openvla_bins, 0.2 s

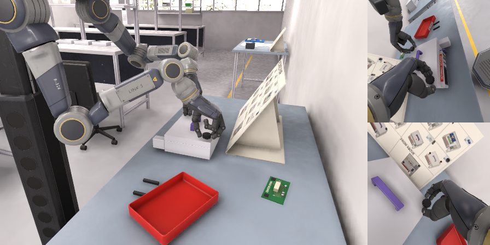R 74 36 788, -1 91 42, 100 2 -1, 29, tips 15 25 124, 24 68 125, 6 69 125, -10 40 63, -22 40 56. L 13 -48 975, 0 90 43, -9 -42 90, 30, tips 15 -24 124, 24 -69 125, 6 -69 125, -10 -40 64, -22 -40 56. Base. Camera 447, 1 -91 -42

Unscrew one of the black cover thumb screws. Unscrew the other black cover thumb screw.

128 128 128 128 203 162 77 128 128 128 128 128 128 128 128 128 128 128 128 128 128 128 128 128 128 127 202 163 78 128 128 128 128 128 128 128 128 128 128 128 128 128 128 128 128 128 128
